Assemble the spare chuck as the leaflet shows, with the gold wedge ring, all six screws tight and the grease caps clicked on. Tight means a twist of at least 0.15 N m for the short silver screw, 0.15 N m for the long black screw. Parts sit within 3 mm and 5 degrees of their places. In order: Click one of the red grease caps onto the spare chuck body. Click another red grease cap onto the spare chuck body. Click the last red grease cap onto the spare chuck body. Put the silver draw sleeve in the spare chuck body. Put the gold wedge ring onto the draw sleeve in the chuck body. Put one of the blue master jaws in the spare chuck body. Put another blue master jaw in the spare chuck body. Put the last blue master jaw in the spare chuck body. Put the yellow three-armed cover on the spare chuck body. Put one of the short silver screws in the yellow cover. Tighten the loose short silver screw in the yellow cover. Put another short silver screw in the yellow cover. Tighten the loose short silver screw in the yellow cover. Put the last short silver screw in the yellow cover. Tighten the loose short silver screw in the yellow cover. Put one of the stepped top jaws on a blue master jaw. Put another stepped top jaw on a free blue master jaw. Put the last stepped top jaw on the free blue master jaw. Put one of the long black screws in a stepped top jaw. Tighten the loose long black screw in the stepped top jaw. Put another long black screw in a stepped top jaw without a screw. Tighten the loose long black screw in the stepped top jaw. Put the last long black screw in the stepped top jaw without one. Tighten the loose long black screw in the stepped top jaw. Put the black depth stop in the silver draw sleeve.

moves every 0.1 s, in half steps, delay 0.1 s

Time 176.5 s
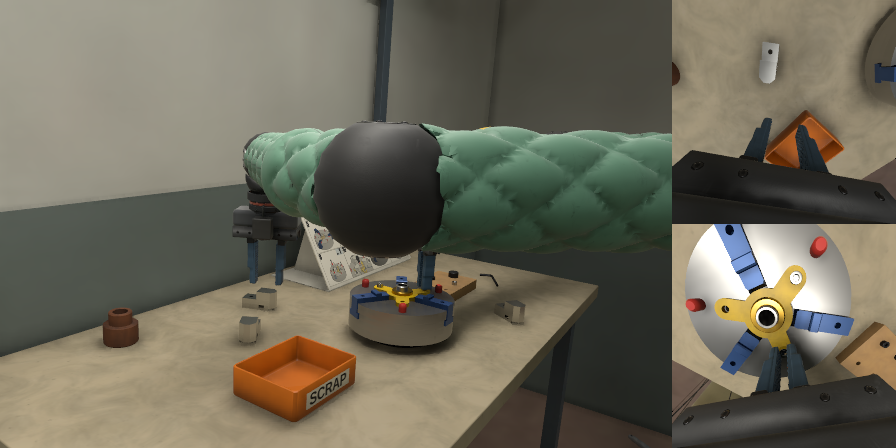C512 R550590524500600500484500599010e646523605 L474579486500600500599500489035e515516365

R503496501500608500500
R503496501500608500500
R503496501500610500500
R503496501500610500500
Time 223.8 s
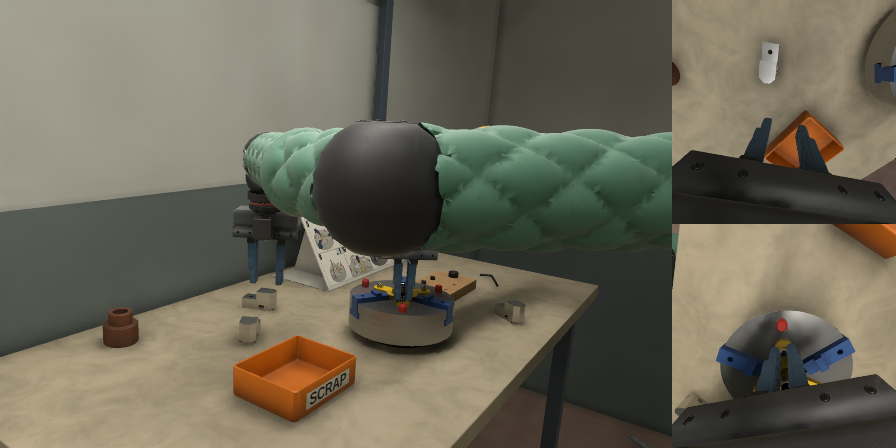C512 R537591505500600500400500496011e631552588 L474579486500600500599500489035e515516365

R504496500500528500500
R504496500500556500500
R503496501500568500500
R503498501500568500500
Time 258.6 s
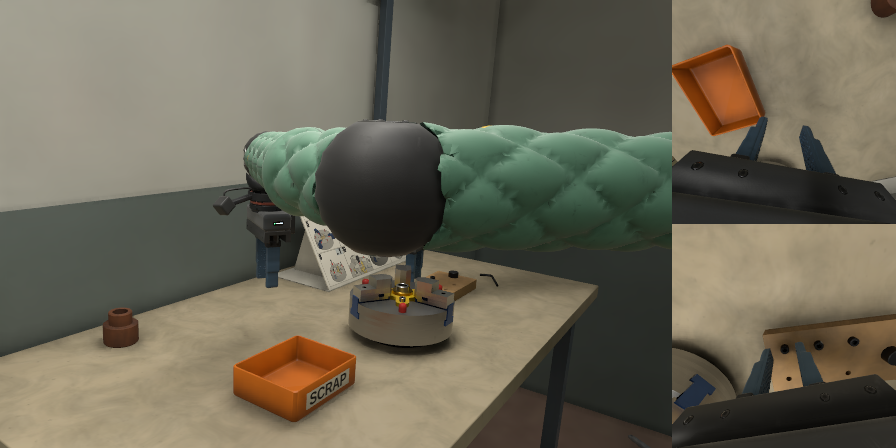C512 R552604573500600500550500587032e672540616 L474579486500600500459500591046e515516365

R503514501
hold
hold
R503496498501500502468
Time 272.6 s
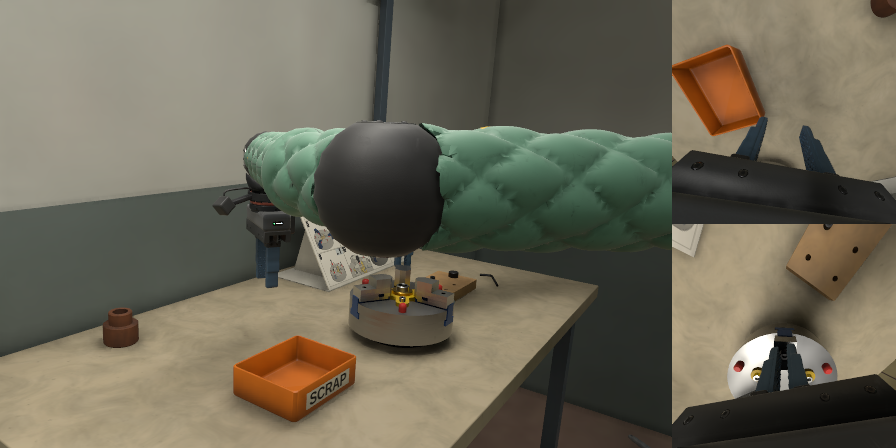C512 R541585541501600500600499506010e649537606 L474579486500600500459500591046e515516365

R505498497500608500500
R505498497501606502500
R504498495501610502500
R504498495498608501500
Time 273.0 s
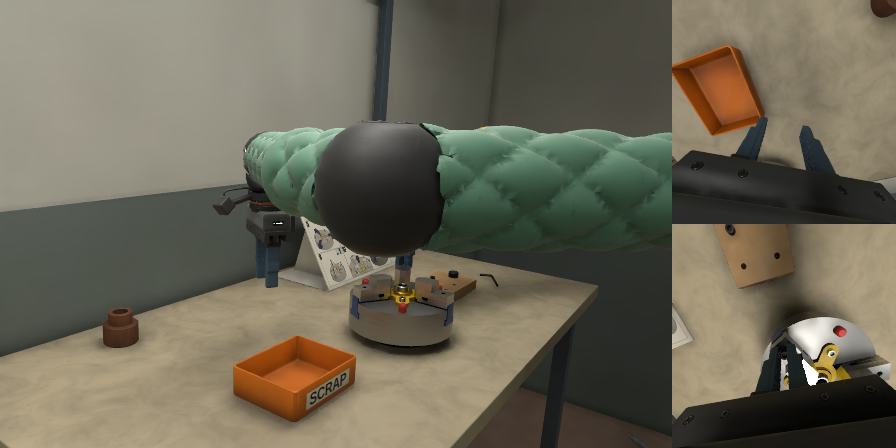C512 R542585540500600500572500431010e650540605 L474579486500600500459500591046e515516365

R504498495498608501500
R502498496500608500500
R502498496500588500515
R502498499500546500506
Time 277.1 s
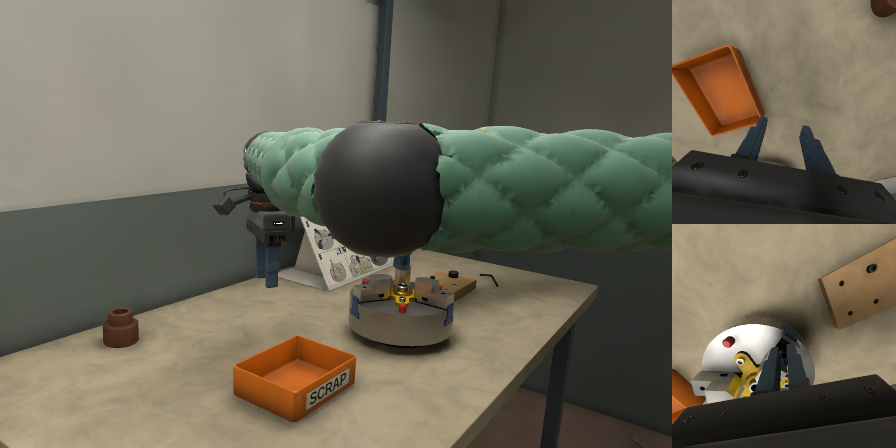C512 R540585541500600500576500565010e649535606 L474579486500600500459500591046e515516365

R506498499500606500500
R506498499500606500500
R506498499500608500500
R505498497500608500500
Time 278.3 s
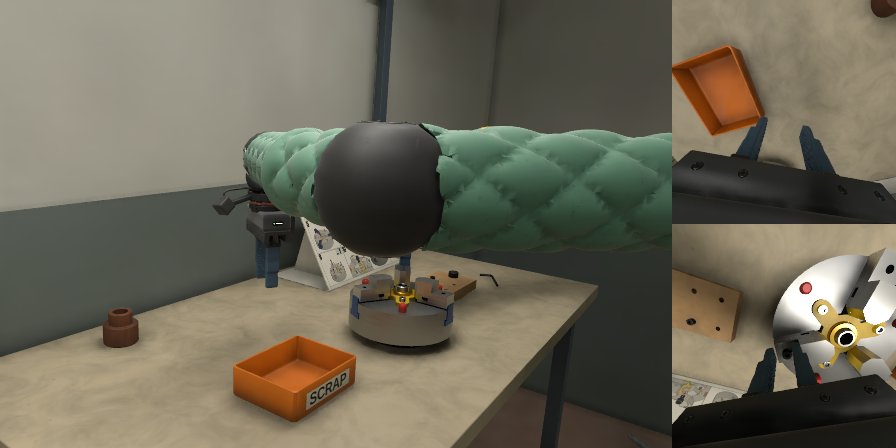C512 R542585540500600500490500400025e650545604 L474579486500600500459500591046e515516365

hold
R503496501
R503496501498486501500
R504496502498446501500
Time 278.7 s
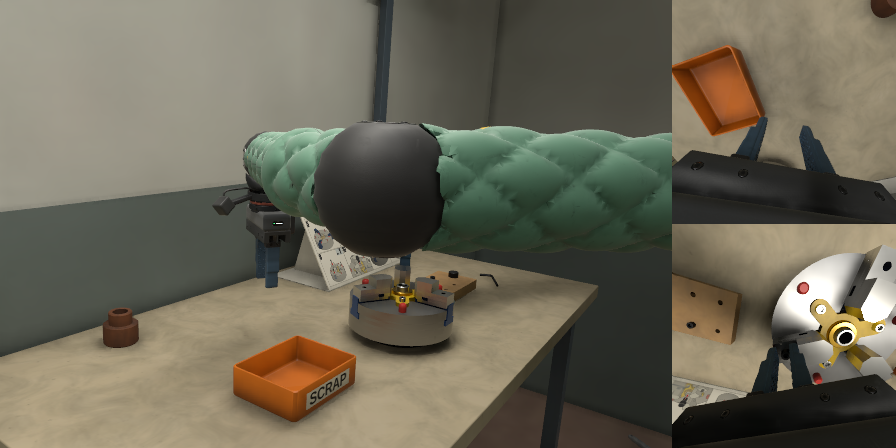C512 R542585540500600500489500401016e650545604 L474579486500600500459500591046e515516365

R505496504500408500500
R503496505500394500500
R501496506500392500500
R501498506500390500500
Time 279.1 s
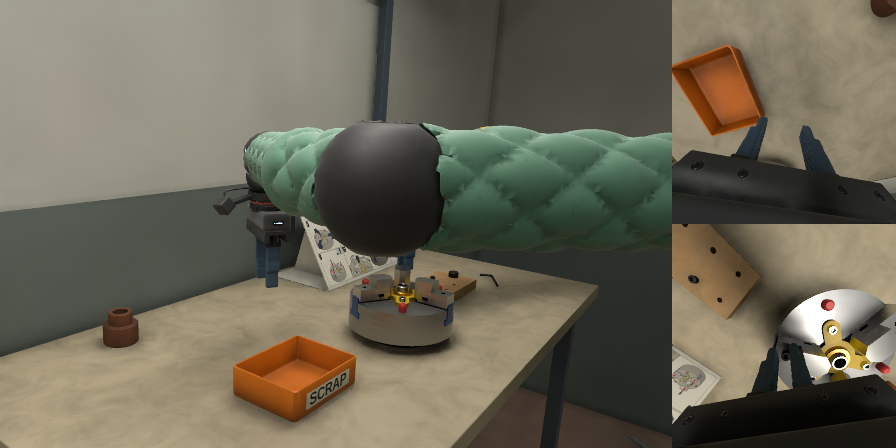C512 R542585540500600500545500411016e650542605 L474579486500600500459500591046e515516365

R500498504500392500500
R498496504498392501500
R497496502498390501500
R497498499500392500500
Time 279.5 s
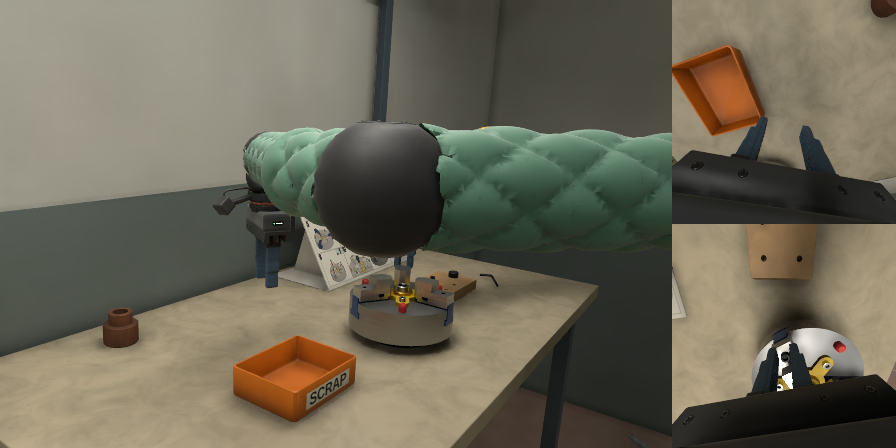C512 R541585541500600500596500472016e650538606 L474579486500600500459500591046e515516365

R496496498500392500500
R498496497500392500500
R500496496500390500500
R500498496500392500500
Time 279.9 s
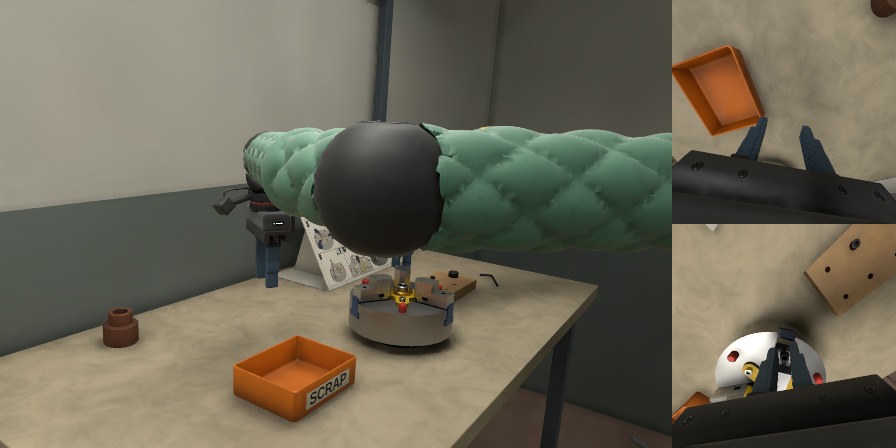C512 R540585541500600500586500551016e649535606 L474579486500600500459500591046e515516365

R502496496500392500500
R504496495500394500484
R505496497500428500500
R504498500500470500500
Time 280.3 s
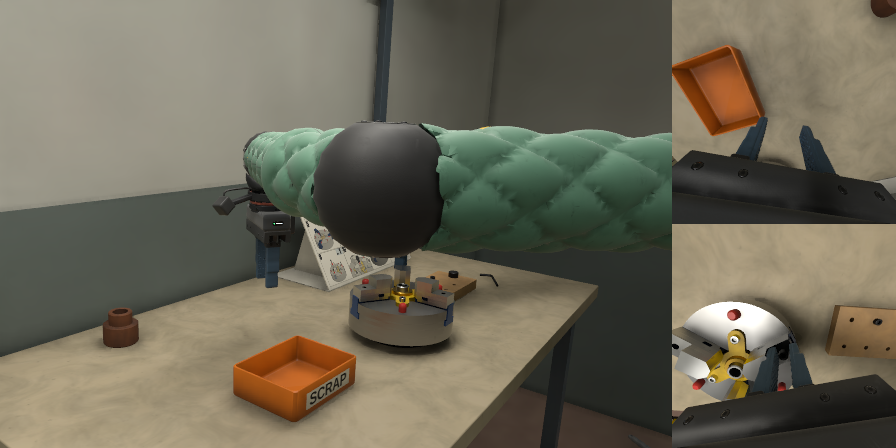C512 R540585540500600501523499597016e648532606 L474579486500600500459500591046e515516365

hold
R503498501500504500500
R504498502500538500500
R504498502500580500500
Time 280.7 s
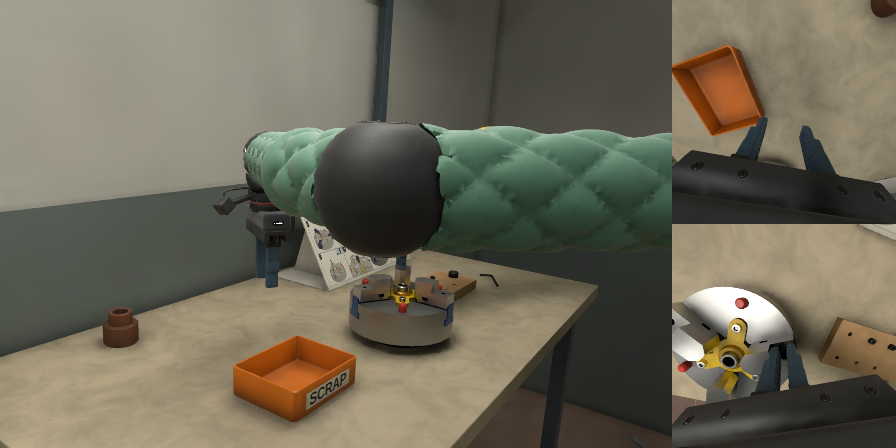C512 R540585540500600500511500599010e648532606 L474579486500600500459500591046e515516365

R504498502500602500500
R505498501500608500500
R505498501500608500500
R507498501500608500500
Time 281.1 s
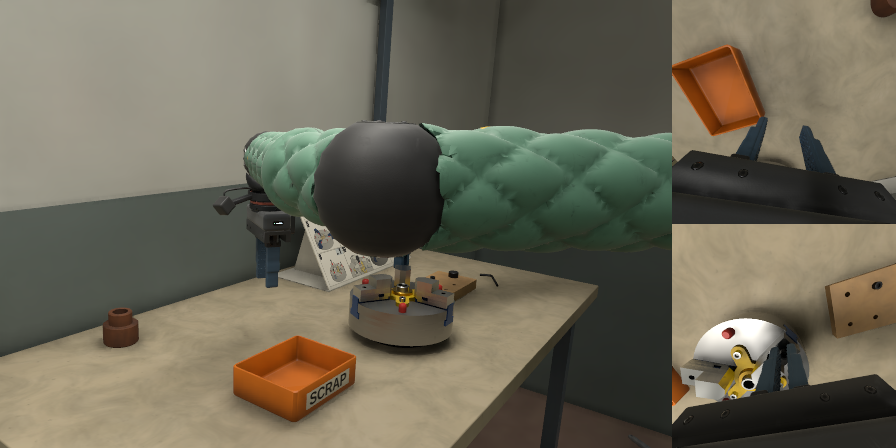C512 R540585540501600500572499570010e649534606 L474579486500600500459500591046e515516366

R507498501500608500500
R506498499500608500500
R506498499500608500500
R506498499500608500500
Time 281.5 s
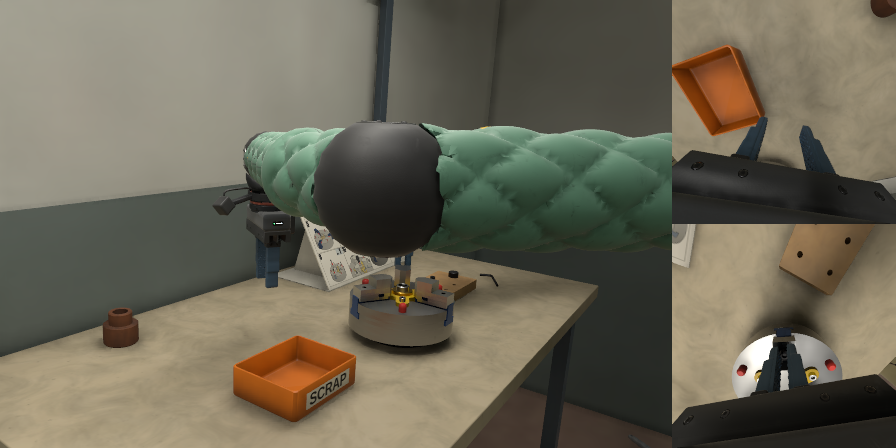C512 R541585541501600500600499496010e649538606 L474579486500600500459500591046e515516365

R505498497500608500500
R505498497501608502500
R504498495501610502500
R504498495500610500500e493516492
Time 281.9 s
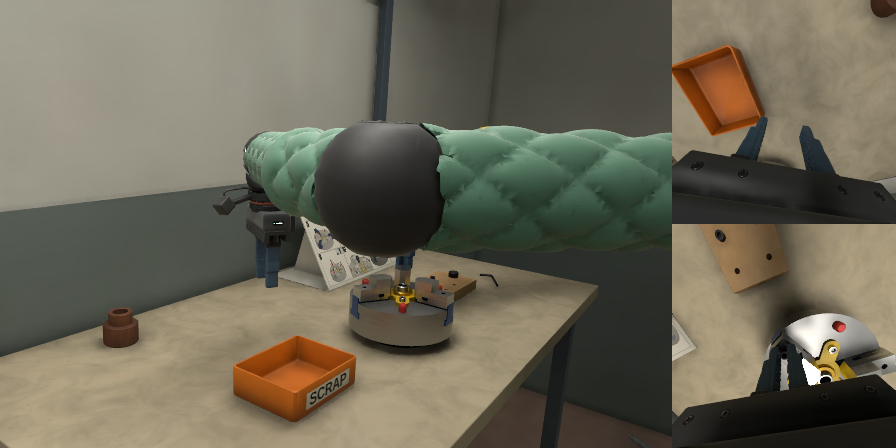C512 R542585540500600500565500424010e650541605 L474579486500600500459500591046e515516365

R502498496500608500500
R503498498500588500514
R502498499498544501506
R503498501
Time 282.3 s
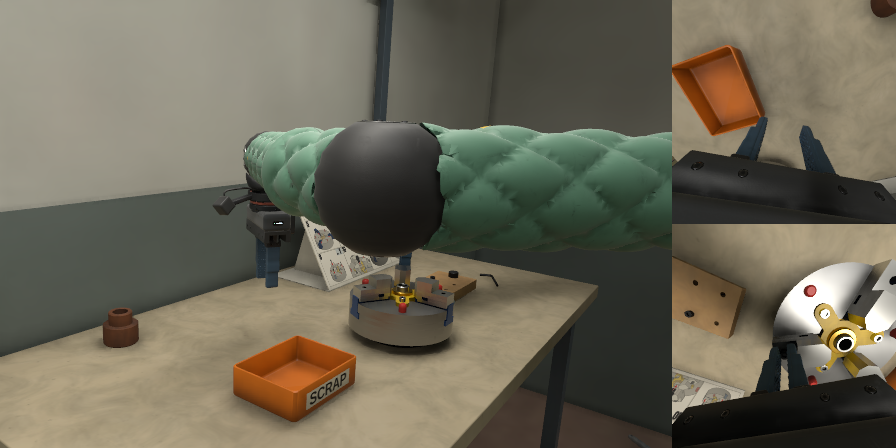C512 R542585540500600500495500400010e650544604 L474579486500600500459500591046e515516365

R503498498500500500500
hold
hold
hold
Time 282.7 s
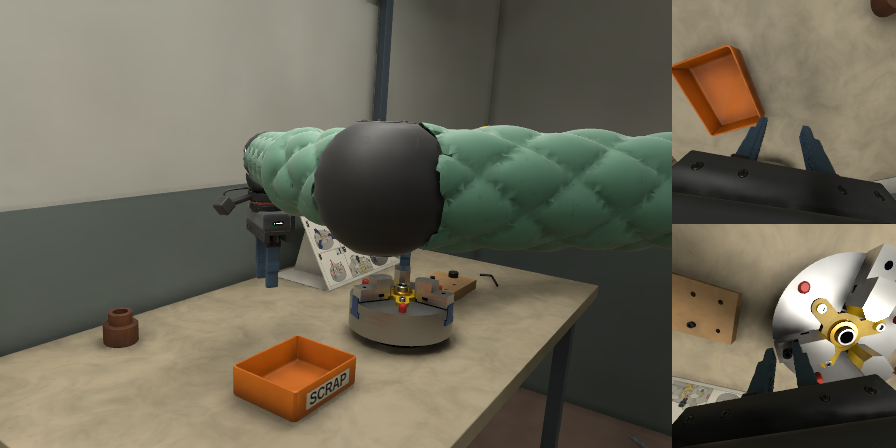C512 R542585540500600500489500401024e650544604 L474579486500600500459500591046e515516365

hold
hold
hold
R504496502500480500500
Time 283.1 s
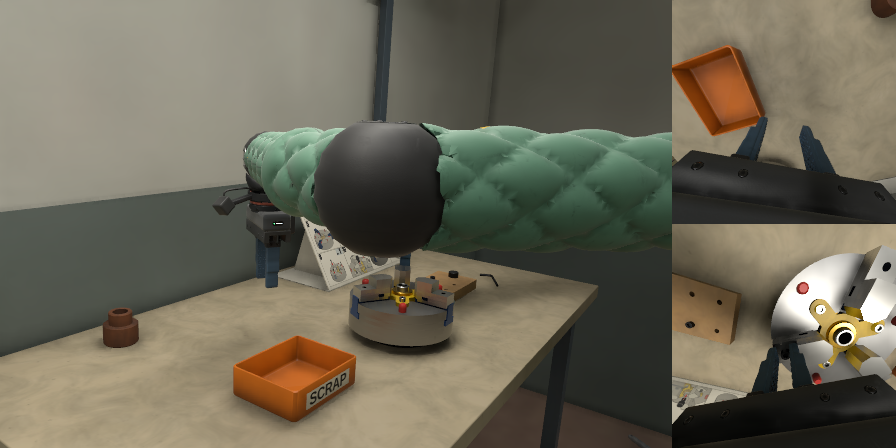C512 R542585539500600500490500401016e650544604 L474579486500600500459500591046e515516365

R505496504500438500500
R505496504500404500500
R503496505500392500500
R501498506500390500500
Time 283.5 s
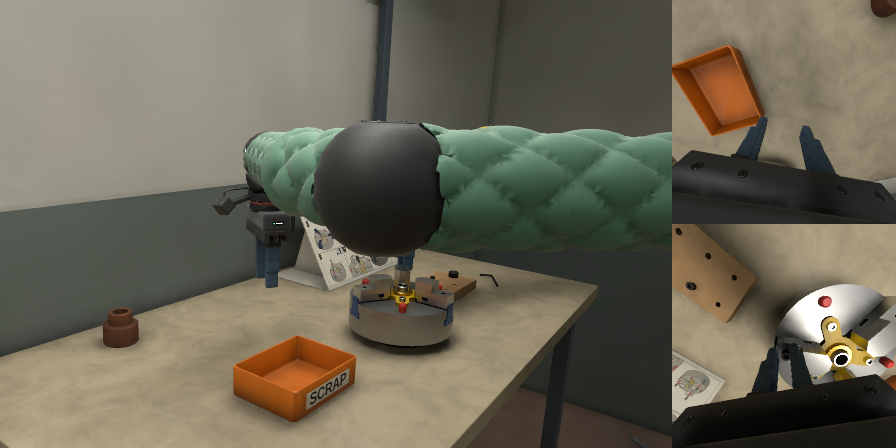C512 R542585540500600500540500408016e650542605 L474579486500600500459500591046e515516365

R501498506498392501500
R499496505498390501500
R498496504500392500500
R498498501500390500500
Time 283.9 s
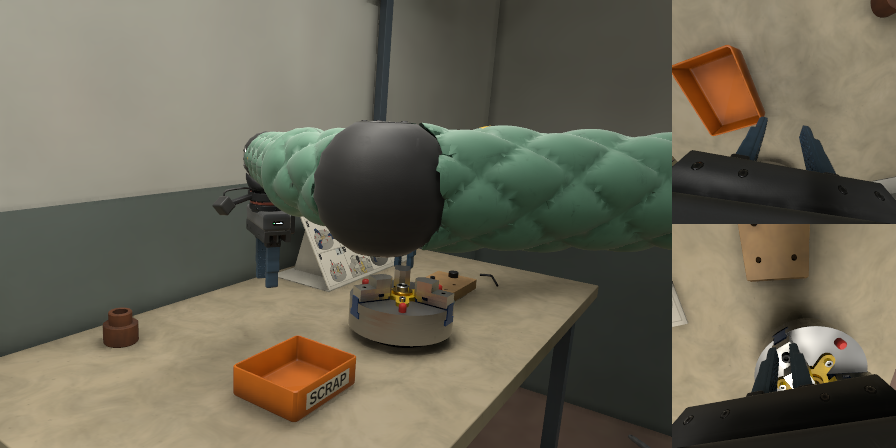C512 R541585542500600500594500465016e650538606 L474579486500600500459500591046e515516365

R497496499500390500500
R496496498500392500500
R498496497500392500500
R500498496498392501500
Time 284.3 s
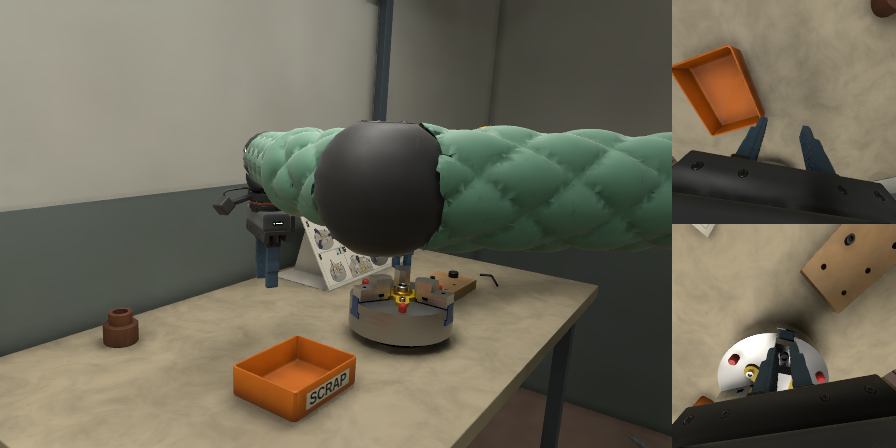C512 R540585541501600500589499545016e649535606 L474579486500600500459500591046e515516365

R500496496498390501500
R504496495500392500500
R504496495500398500483
R505496497500438500500
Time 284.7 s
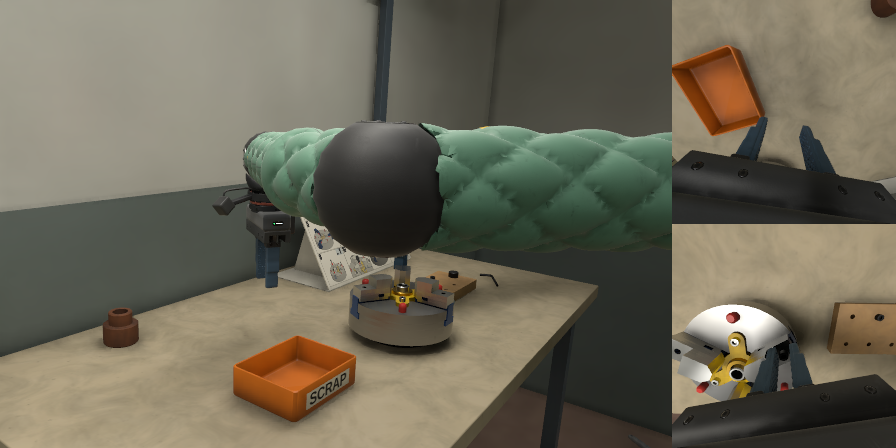C512 R540585540500600500528500596017e648532606 L474579486500600500459500591046e515516365

R504498500500478500500
hold
hold
hold
R504498502500546500500
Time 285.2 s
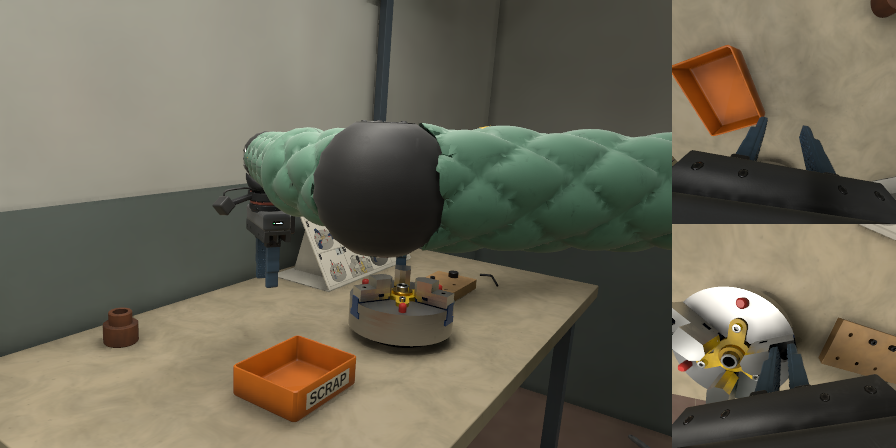C512 R540585540500600500510500600011e648532606 L474579486500600500459500591046e515516365

R505498504500592500500
R506498503500610500500
R506498503500610500500
R507498501500610500500
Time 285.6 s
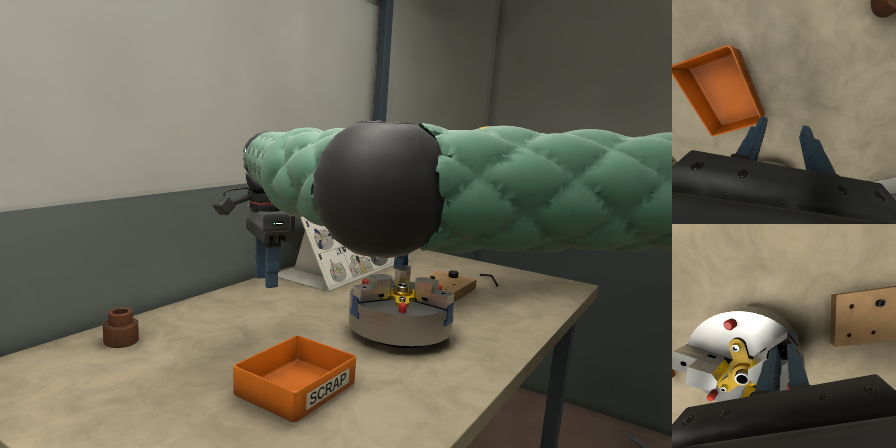C512 R540585540500600500559500581011e649533606 L474579486500600500459500591046e515516365

R507498501500606500500
R507498501500608500500
R506498499500610500500
R506498499500608500500
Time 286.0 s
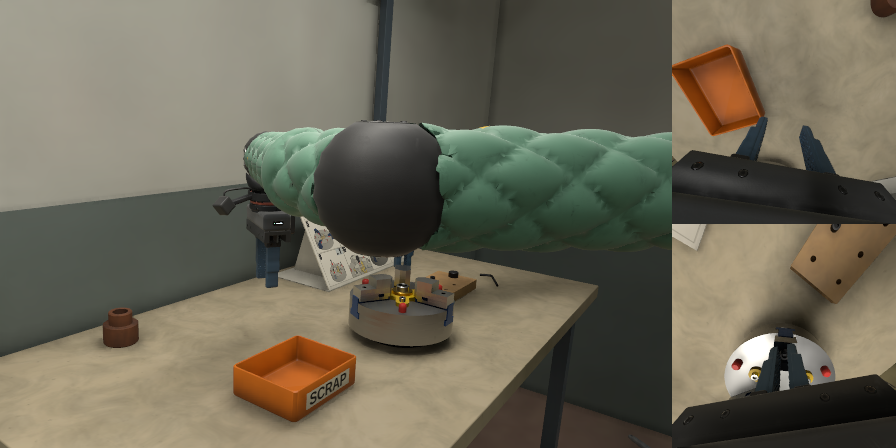C512 R541585541500600500599500512011e650536606 L474579486500600500459500591046e515516365

R505498497500608500500
R505498497500608500500
R505498497498608501500
R504498495498608501500
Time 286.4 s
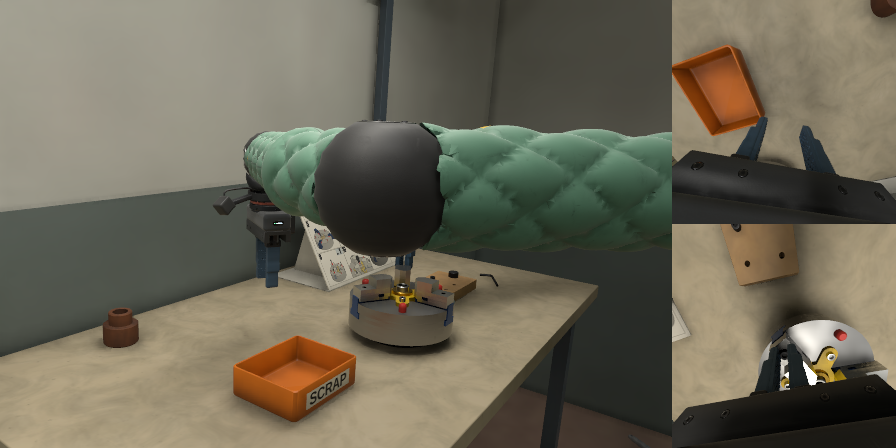C512 R542585541500600500576500436011e650540605 L474579486500600500459500591046e515516365

R502498496500610500500
R502498496500608500514
R503498498500580500505
R502498499498538501500
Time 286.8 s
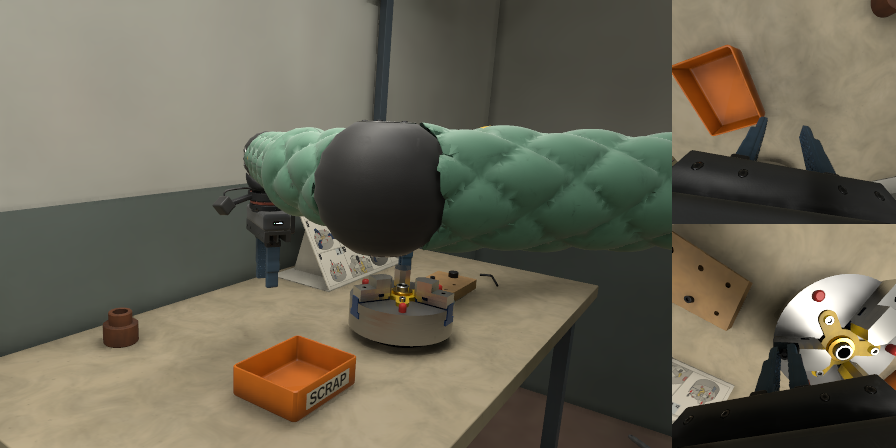C512 R542585540500600500506500400013e650544604 L474579486500600500459500591046e515516365

R502498499498480501500
R505496504500428500500
R506496506500398500500
R503496505500392500500
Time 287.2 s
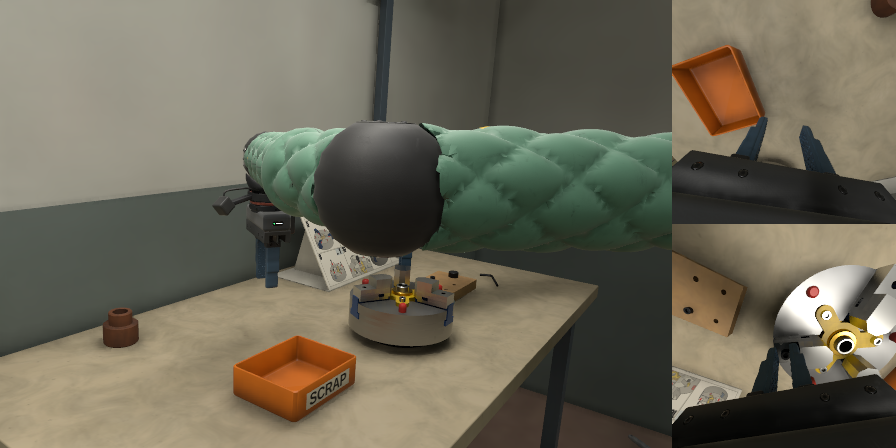C512 R542586540500600500514500401016e650543605 L474579486500600500459500591046e515516365

R501498506500390500500
R500498504498390501500
R498496504498394501500
R498496504500392500500
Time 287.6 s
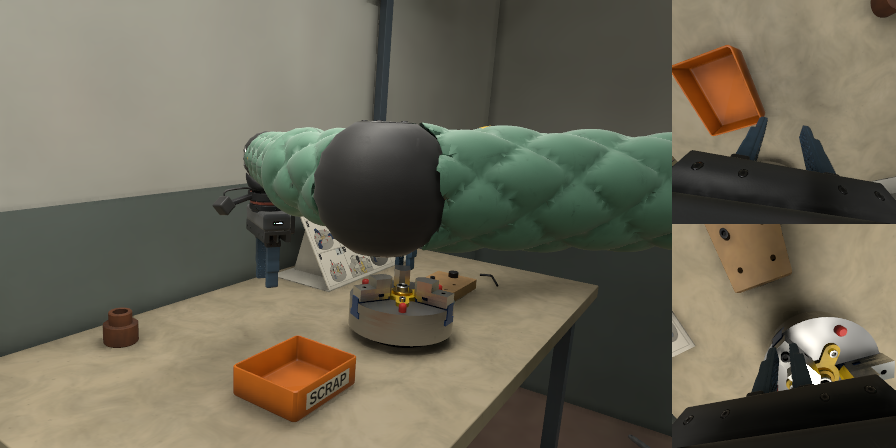C512 R542586541501600500582499443016e650540606 L474579486500600500459500591046e515516365

R498498501500390500500
R497496499500390500500
R496496498498392501500
R498496497498390501500
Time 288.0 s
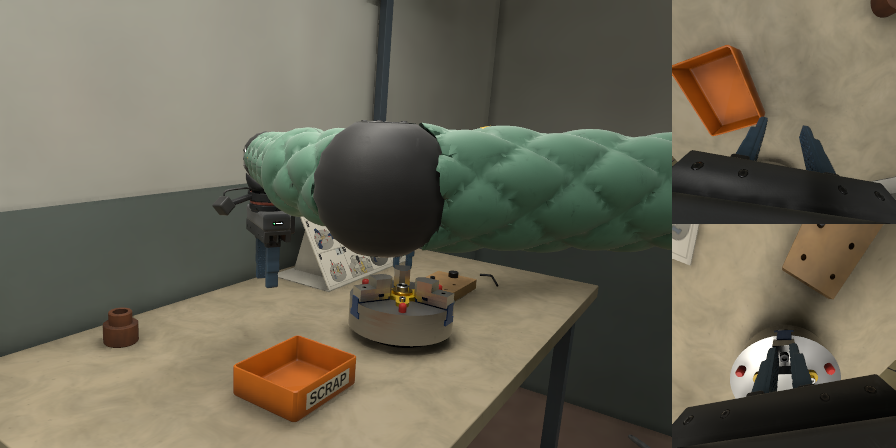C512 R541586542501600500598499520016e649536606 L474579486500600500459500591046e515516365

R500498496500390500500
R501496495500392500500
R504496495500392500500
R504496495500406500484
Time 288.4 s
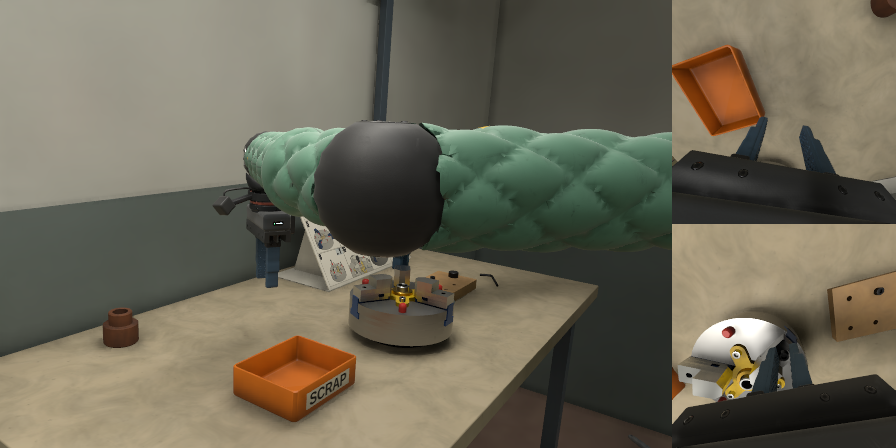C512 R540586540501600500552500585016e648533606 L474579486500600500459500591046e515516365

R503496498500446500500
hold
hold
R504498502500514500500
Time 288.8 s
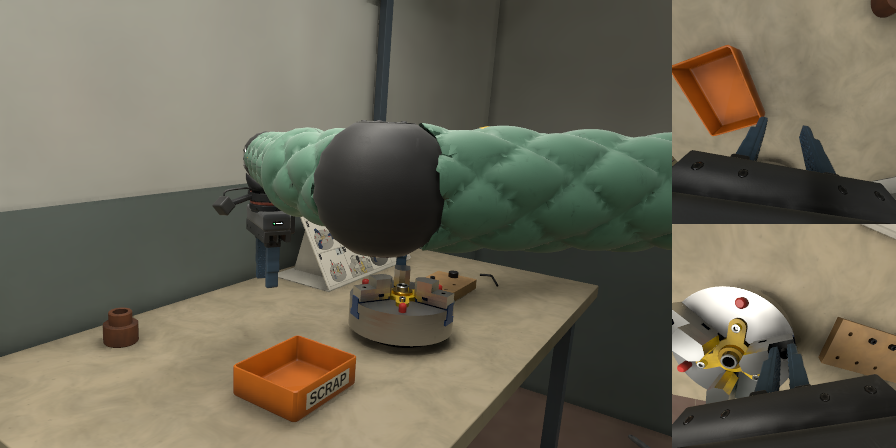C512 R540585540501600500510500599012e648532606 L474579486500600500459500591046e515516365

R504498502501554502500
R504498502501592502500
R505498504500606500500
R506498503500606500500
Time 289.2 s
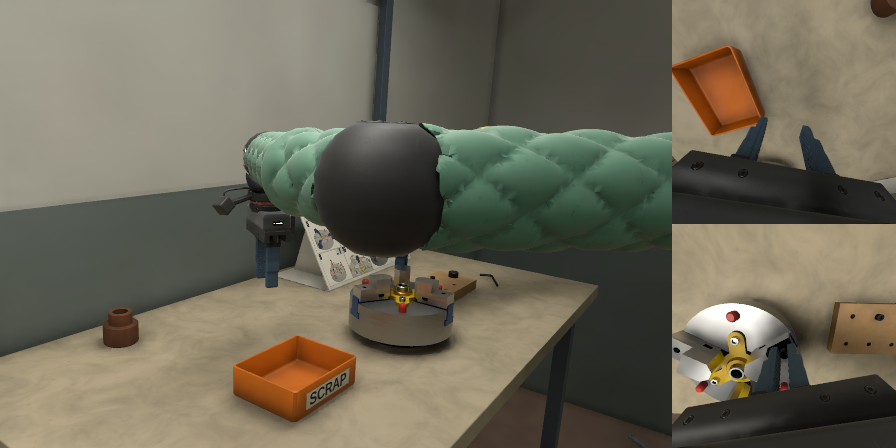C512 R540585540500600500546500589012e648533606 L474579486500600500459500591046e515516365

R506498503500610500500
R506498503500610500500
R507498501500610500500
R507498501500610500500
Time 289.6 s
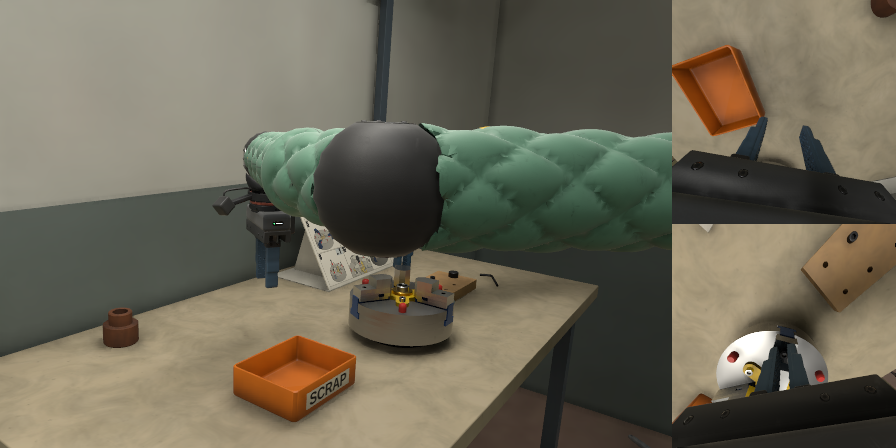C512 R540586541500600500596500528012e649536606 L474579486500600500459500591046e515516365

R507498501500610500500
R506498499500606500500
R506498499500608500500
R505498497500610500500
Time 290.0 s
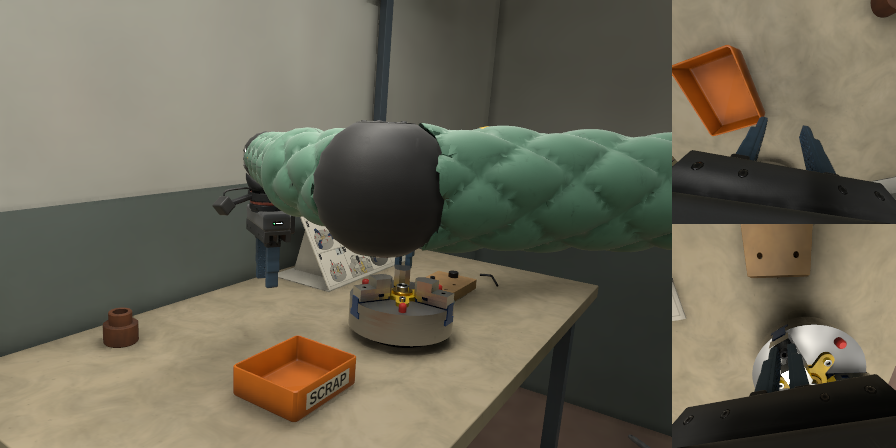C512 R541586541500600500591500458012e650540606 L474579486500600500459500591046e515516365

R505498497500608500500e491514492
R505498497500610500500
R505498497500606500515
R503498498499570498504
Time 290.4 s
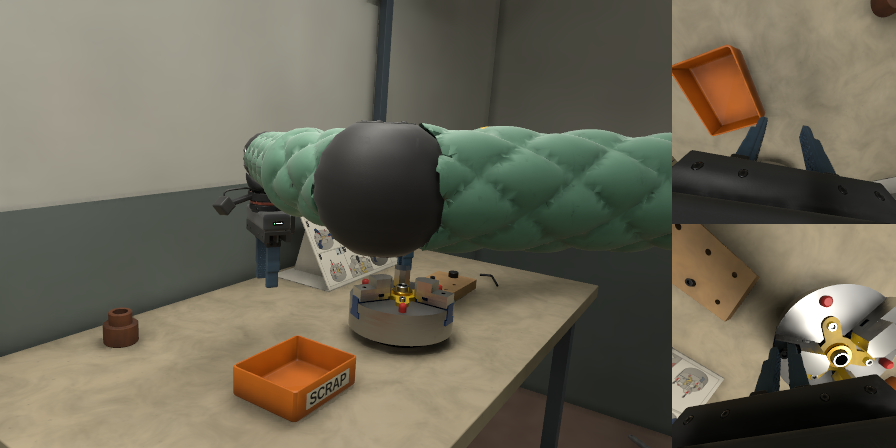C512 R542586540500600500521500402012e650542605 L474579486500600500459500591046e515516365

R504498500499528498500
hold
R502498499501496502500
R503496501501462502500
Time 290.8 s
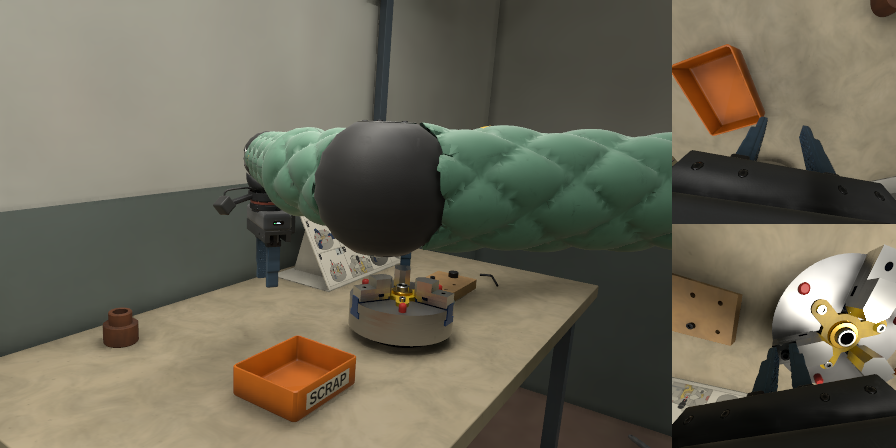C512 R542586540500600500489500401016e650544605 L474579486500600500459500591046e515516365

R505496504500420500500
R505496504500396500500
R503496505500392500500
R501498506500390500500
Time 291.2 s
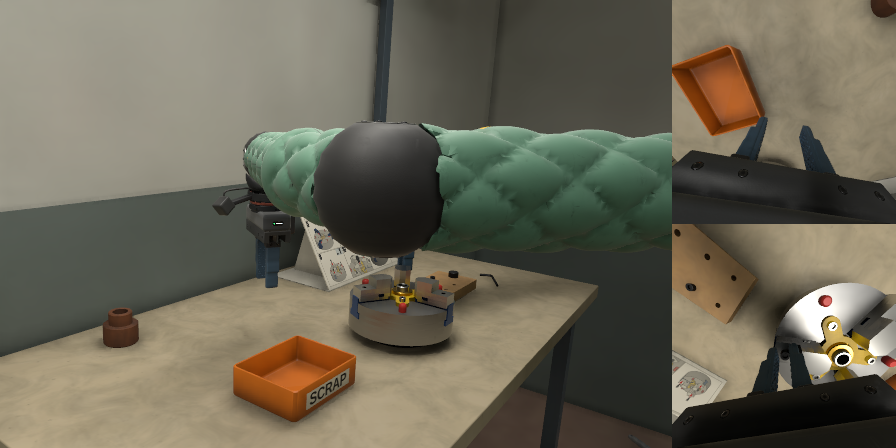C512 R542586540500600500537500407016e650541605 L474579486500600500459500591046e515516365

R499496505498392501500
R498496504500392500500
R499498503500390500500
R497498499500392500500
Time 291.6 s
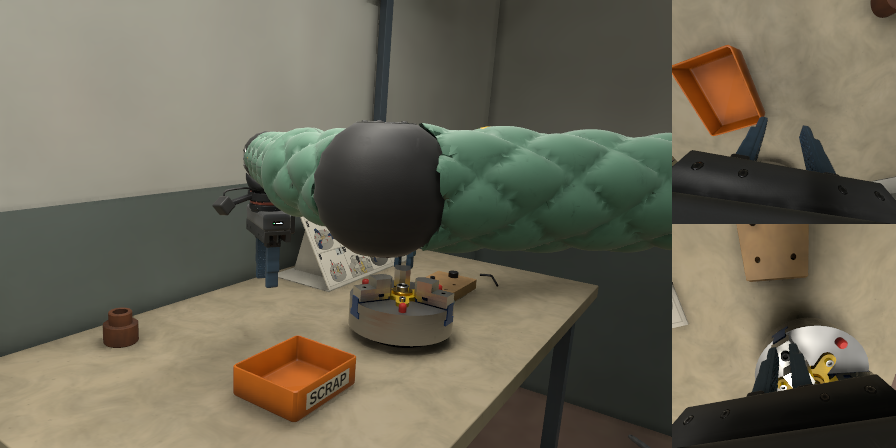C512 R541586541500600500593500464016e650538606 L474579486500600500459500591046e515516365

R497496499500390500500
R496496498500390500500
R498496497500392500500
R500496496500392500500
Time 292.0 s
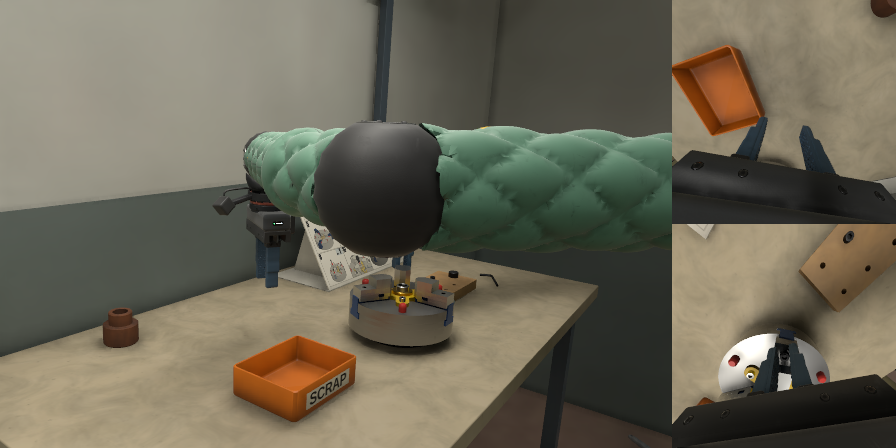C512 R540586541500600500590500543016e649535606 L474579486500600500459500591046e515516365

R502496496500392500500
R504498495500392500500
R504496495500412500484
R503496498500456500500
